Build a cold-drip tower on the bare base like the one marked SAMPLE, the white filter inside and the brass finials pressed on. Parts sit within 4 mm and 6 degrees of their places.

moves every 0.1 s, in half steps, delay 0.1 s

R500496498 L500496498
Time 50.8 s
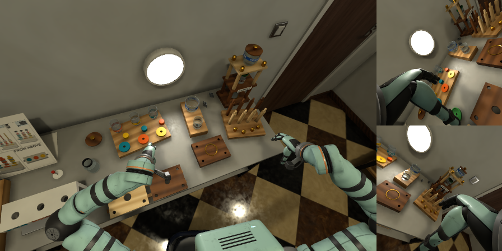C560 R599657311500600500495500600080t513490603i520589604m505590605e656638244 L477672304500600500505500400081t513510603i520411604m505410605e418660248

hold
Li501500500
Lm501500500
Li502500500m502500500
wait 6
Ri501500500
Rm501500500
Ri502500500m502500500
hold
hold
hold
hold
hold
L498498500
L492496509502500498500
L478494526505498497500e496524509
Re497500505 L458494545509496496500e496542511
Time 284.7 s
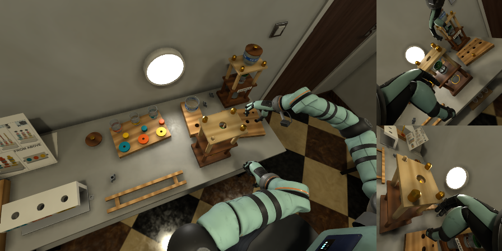C560 R587664356500600500424500565039t513514604i520565605m505565605e673640327 L568661287500600500536500407039t512497605i512425605m506464562e509600236

R555558556501534499500
R550566552501532499500
R545574546501528501500
R537582536501524501500
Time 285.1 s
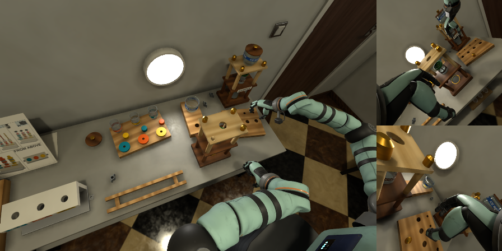C560 R598680367499600500442500581039t513513604i520565605m505565605e681646324 L568661287500600501536501407039t512497605i512425605m506464562e509600236

R527590526501518499500
R517596517501512499500
R510598507501508499500
R504600501
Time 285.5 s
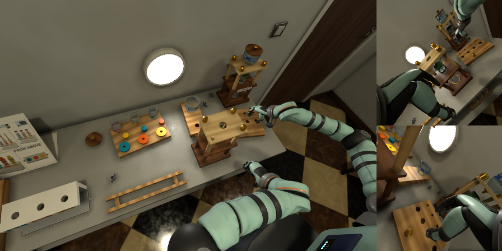C560 R601702371500600500449501586039t513513604i520565605m505565605e682656321 L568661287500600501536501407039t512497605i512425605m506464562e509600236

R501598499
R500586497
R499568496
R499546496
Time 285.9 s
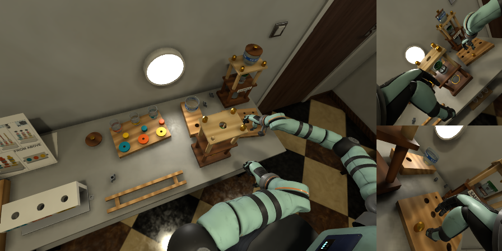C560 R602719371501600500449500586039t513513604i520565605m505565605e679666317 L568661287500600501536501407039t512497605i512425605m506464562e509600236

R501524496
R500510497
R499504499
hold
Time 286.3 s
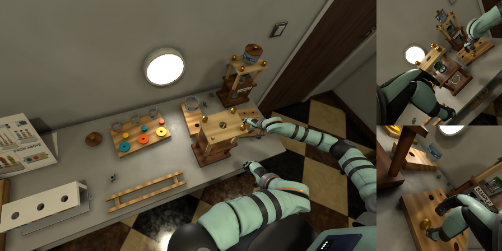C560 R602724371500600500449500586039t513513604i520565605m505565605e678668316 L568661287500600501536501407039t512497605i512425605m506464562e509600236

R500496497
hold
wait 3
R500518497t500505500i500495500m500496500
R499540499
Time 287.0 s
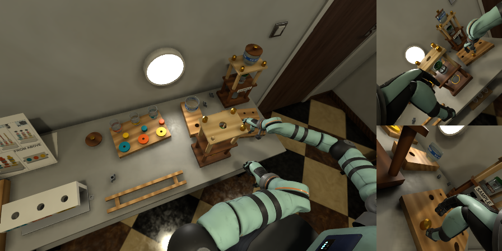C560 R602727371500600500449500586035t513515604i520563605m505564605e678669316 L568661287500600501536501407039t512497605i512425605m506464562e509600236

R499542499t500505500i500495500m500496500
R500532497t500504500i500494500m500496500
R499516496t500504500i500495500m500496500
R500502497i500494500m500496500
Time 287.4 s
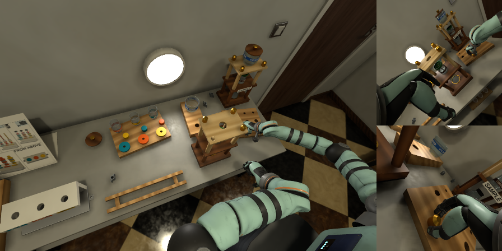C560 R601733371500600500449500586026t513520604i520557605m505559605e676672314 L568661287500600500536501407039t512497605i512425605m506464562e509600236

Rt500504500i500494500m500496500
Rt500504500i500494500m500496500
Rt500504500i500494500m500496500
Rt500499500i499499499m500496500
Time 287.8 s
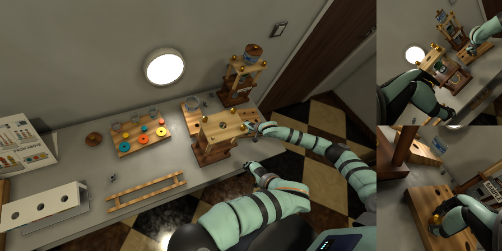C560 R601733371500600500449500586018t513522605i521552606m505555605e676672314 L568661287500600501536501407039t512497605i512425605m506464562e509600236

Ri499500499m500496500
Rm500496500
Rt500506499i500496500m500500499
R500494497t501511498i499494499m500499499
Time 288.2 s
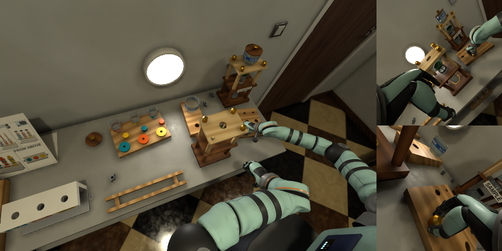C560 R601733371500600500449500586018t513521605i520551605m505553605e676672314 L568661287500600500536501407039t512497605i512425605m506464562e509600236

Rt500510498m500500499
Rt501509498m500497499
Rt501509498i499494498
hold
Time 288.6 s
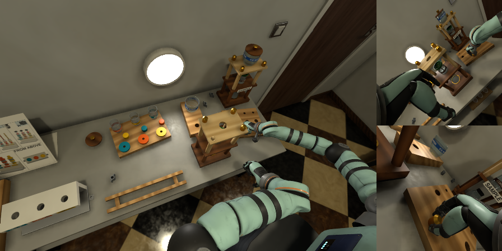C560 R601733371500600500449500586016t512523604i520551606m506553605e676672314 L568661287500600500536501407039t512497605i512425605m506464562e509600236

hold
hold
R500468497
R500436497
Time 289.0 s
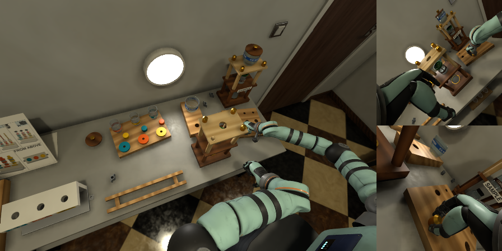C560 R602731371500600500449500586016t512523604i520551606m506553605e677671315 L568661287500600500536500407039t512497605i512425605m506464562e509600236

R500412497
R500396497t502510497i499494498
R499388499t502512497i499493498m499496499
R499386499m499495498
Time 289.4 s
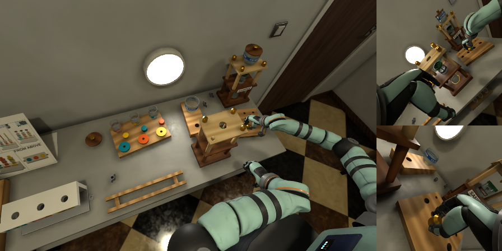C560 R602707371500600500449500586016t512523604i520551606m505553605e681662319 L568661287500600500536501407039t512497605i512425605m506464562e509600236

R500386497t502512497
R500386497i498492497
R499386496
R494386494500498500500
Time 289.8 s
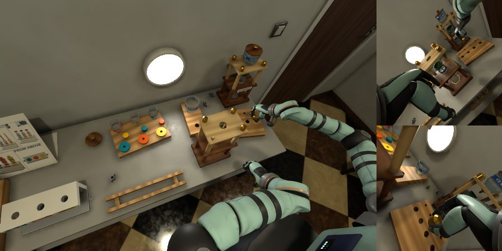C560 R602686371500600500449500586015t512523604i520551605m505552605e682650322 L568661287500600500536500407039t512497605i512425605m506464562e509600236

R483390486500496500500
R471396478500494500500
R454410464500490500500
R437426453500486500500
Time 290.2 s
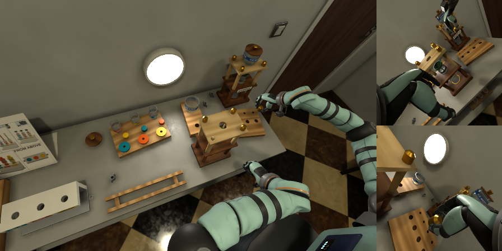C560 R595664367500600500444500583015t512523604i520551605m505552605e677640326 L568661287500600500536501407039t512497605i512425605m506464562e509600236

R424444443500482500500
R418458438499480501500
R416468438499480501500
R414470436500480500500
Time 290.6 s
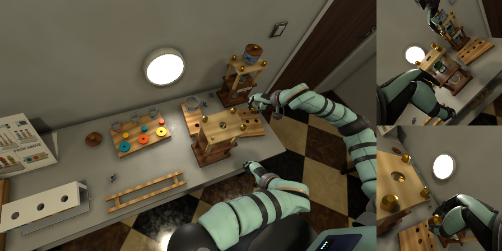C560 R575654353500600500432500573015t512523604i520551605m505552605e663636329 L568661287500600500536500407039t512497605i512425605m506464562e509600236

R414472433500480500500
R414472433500480500500
R414472436500480503500
R414472436500480503500
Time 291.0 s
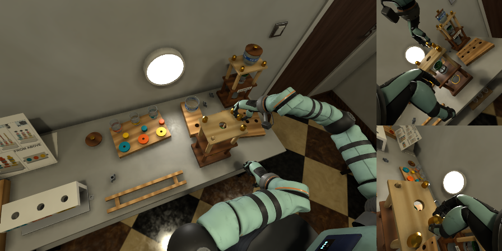C560 R556649339500600500421500562015t512523604i520551605m505552605e646633329 L568661287500600500536501407039t512497605i512425605m506464562e509600236

R416474435500480500500e413494483
R418478438500480500500
R430498446500482503500
R448518458500488503500
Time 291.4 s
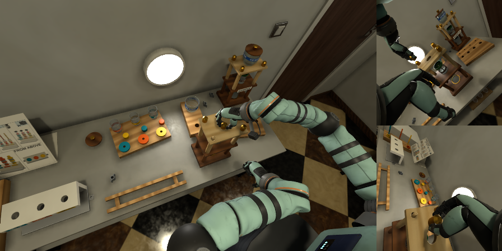C560 R539647327500600500414500550015t512523604i520551605m505552605e628631325 L567661287500600501536501407039t512497605i512425605m506464562e509600236

R474524478501494501500
R494522492
R503514497i499492497m501497499
R503506500
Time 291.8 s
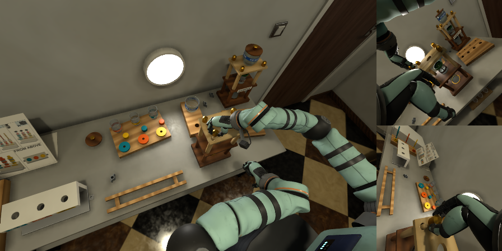C560 R537652325500600500413500549015t512523604i520551605m505552605e626634324 L568661287500600501536501407039t512497605i512425605m506464562e509600236

R501502499
hold
hold
hold
hold
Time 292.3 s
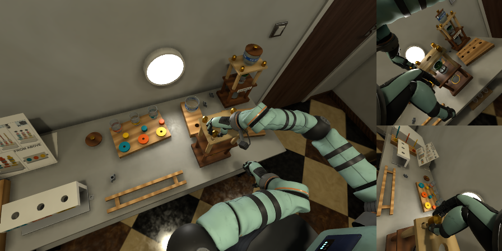C560 R537652325500600500413500549015t512523604i520551605m506553605e626635324 L567661287500600501536501407039t512497605i512425605m506464562e509600236

hold
R504496499
hold
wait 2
R501510496
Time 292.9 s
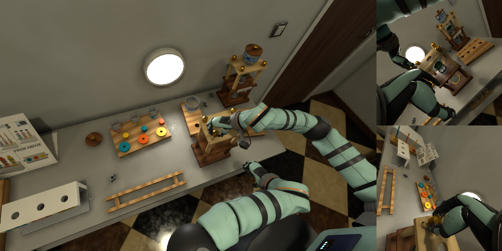C560 R537652325500600500413499549015t512523604i520551605m506553605e626635324 L567661287500600501536501407039t512497605i512425605m506464562e509600236

R503524494
R501522496
R500516497
R500514497
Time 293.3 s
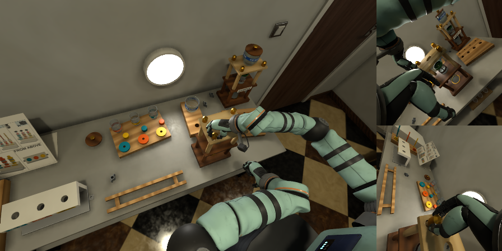C560 R537657325500600500413500549015t512523604i520551605m506553605e627638324 L567661287500600501536501407039t512497605i512425605m506464562e509600236

R503514497
R503510497
R501504499
R501500499
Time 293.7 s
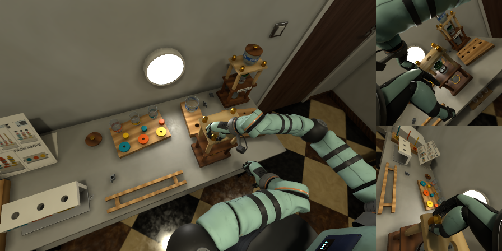C560 R537660325500600500413500549015t512523604i520551605m506553605e627640324 L567661287500600501536501407039t512497605i512425605m506464562e509600236

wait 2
Rt502506499i499496499m500498500
Rt500499500i500499500m500499500
Ri500501500m500501500
Rt500499500i500502500m500502500
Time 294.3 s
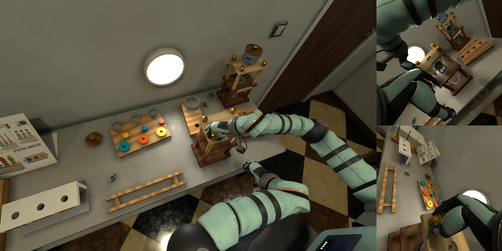C560 R537660325500600500413500549019t512521605i521552605m506554605e628640324 L567661287500600501536501407039t512497605i512425605m506464562e509600236

Rt500499500i500503500m500503500
Rt500497500i500503500m500503500
Rt500492500i500511500m500508500
Rt500494500m500508500
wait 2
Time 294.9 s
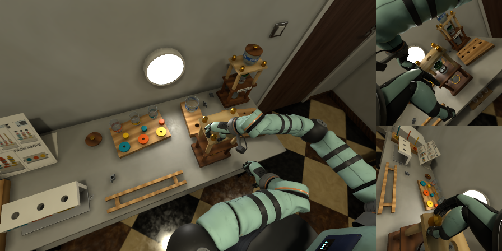C560 R537660325500600500413500549035t512515605i521563606m506563605e628640324 L567661287500600501536501407039t512497605i512425605m506464562e509600236

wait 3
Ri499500500
hold
hold
R500478497t501506500i500494500m500495500
R500458497i500495500
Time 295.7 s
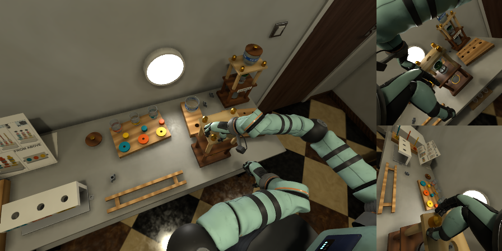C560 R537657325500600500413499549032t512517605i520562606m506561605e627639324 L567661287500600501536501407039t512497605i512425605m506464562e509600236

R503454497i500494500m500495500
R501458499499498499500t500505500i500494500m500495500
R501470499t500504500i500494500m500495500
R501480499t500504500i500494500m500495500
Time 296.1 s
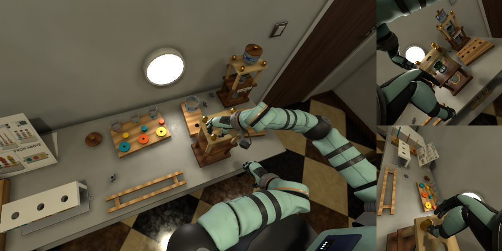C560 R537650325500600500412500548021t513522605i520555606m506556605e626634324 L567661287500600501536501407039t512497605i512425605m506464562e509600236

R501488499t500504500i500494500m500495500
R501492499t500505500i500494500m500495500
Rt500505500i500494500m500495500
Rt500505500i500494500m500495500
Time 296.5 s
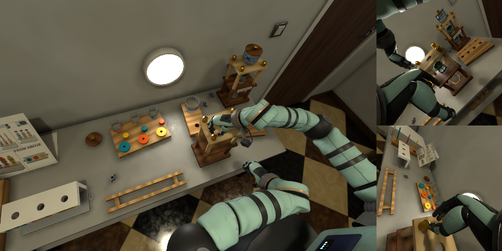C560 R537649325500600500412501548008t513527605i520548606m506550605e626633324 L567661287500600501536501407039t512497605i512425605m506464562e509600236

R501496496t500505500i500494500m500495500
Rt500505500i500495500m500495500
Rt500505500i500496499m500494500
Rt500506500
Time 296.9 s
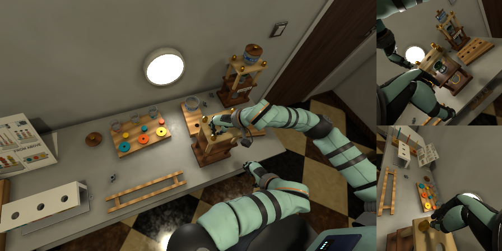C560 R537649325500600500412500548000t513532605i520543606m506544606e626633324 L567661287500600501536501407039t512497605i512425605m506464562e509600236

R501506499t500503499i500498499m499498499
R501524499t500508497i499496499m499497498
R501532496m499497498
R503528497t500504498i499498499m500498499
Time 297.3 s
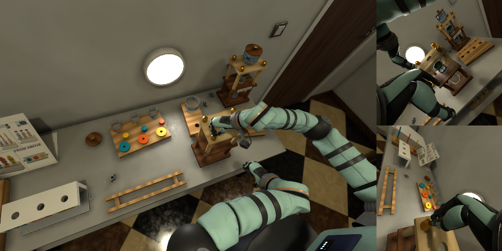C560 R537654325500600500412500548000t513536604i520542605m505542605e627636324 L567661287500600501536501407039t512497605i512425605m506464562e509600236

R501520499t500503499
R501522499t501506498i499497499m500497499
R500530500t501512496i498495498m499495498
R499536501t502515494i498493497m499493497
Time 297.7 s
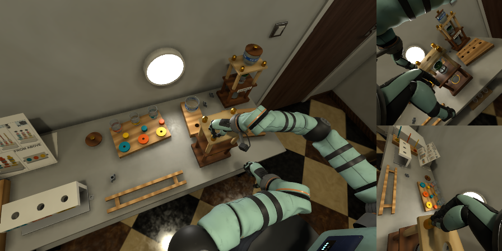C560 R537655324499600500412499548000t512535604i519541605m505541603e627637324 L568660286500600501536501407039t512497605i512425605m506464562e509600236

R500538503t502511496m500496499
Rt502506498i499495498m501498500
hold
hold
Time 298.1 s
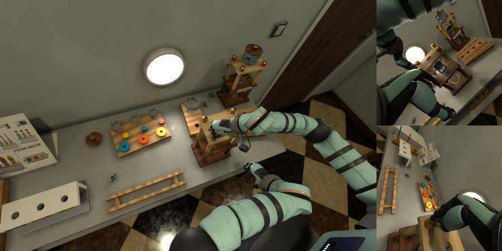C560 R538656324499600500412499548000t512535604i520540605m505540603e627637324 L568660286500600501536501407039t512497605i512425605m506464562e509600236

R499538504 Lt500501500i500498500m500500501
Lt500509499i501489497m499496511
Lt500522495i503476492m498477530
Lt499529489i505470487m498445533
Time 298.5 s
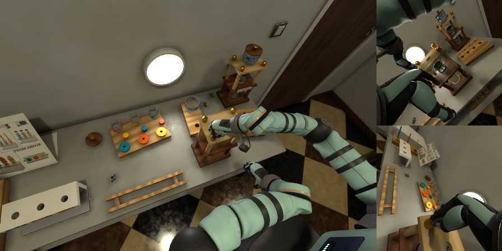C560 R537656324499600500412499548000t512535604i520540605m506540603e627637324 L568660286500600501536501407064t512509603i514410601m504455582e509600236

Lt499526486i505474486m499432518
Lm500448502
Lt501508492i501494495m500471492
Lm500488495
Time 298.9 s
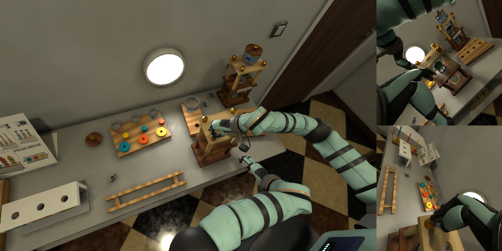C560 R537656324499600500412499548000t512535604i520540605m506540603e627637324 L568660286500600501536501407081t511530591i518390590m503395593e509600236

Rt502505498m500499500
R499522504t502506498m499499501 Lm500498499
R499496504
R507462507t501507499
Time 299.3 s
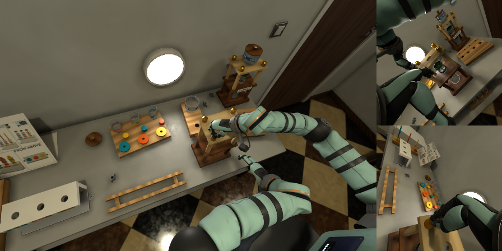C560 R537655324500600500412501548000t512535604i520540605m505540604e626637324 L568661287500600501536501407081t512531589i518390589m503390591e509600236

R523426508500498500500i499498499
R551424511501492501500t501508498m500497499e534470514
R582452521501488501500t501509497i499497499m500497498e564496520
R600476532500486500500t501509496i498496498m500496497e585510521
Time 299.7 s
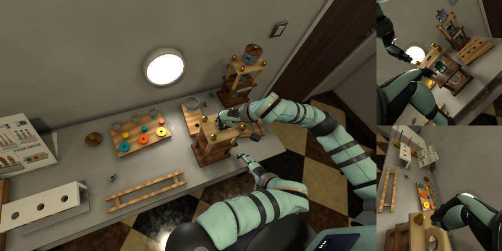C560 R550642329500600500409500542000t513537604i520541605m505541605e635631327 L567660287500600501536501407081t512531589i518390589m503390591e509599236

R604486539500486500500t501509496i498495498m500496498e592514517
R591504538500486500500t501510496m500495498
R571524530499488499500t501508497m500497498
R546532516499492499500t500502499i499498499m500499499
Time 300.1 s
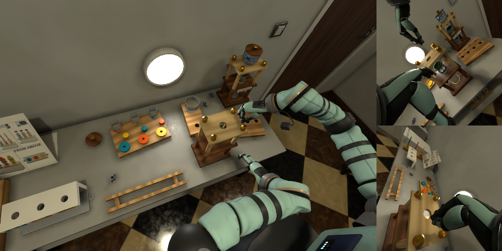C560 R568645337499600500406499533000t513537604i520541605m505541605e654635330 L568660287500600500536500407081t512531589i518390589m503390591e509600236

R521528504t501501499i500499499m499500500
R506520497
R500512497
R500504497
